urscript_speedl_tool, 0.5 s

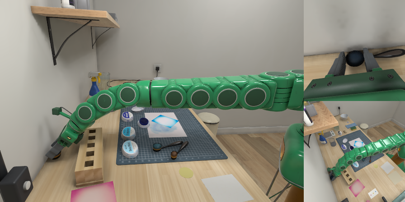R -354 425 533, -67 73 -14, -20 1 98, 48. Camera 460, 2 36 93, 100 -5 0

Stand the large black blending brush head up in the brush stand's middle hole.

speedl(in_tool([0.057, -0.034, -0.137, 0.22, -0.02, 0.18]), a=5)
rq_move(152)
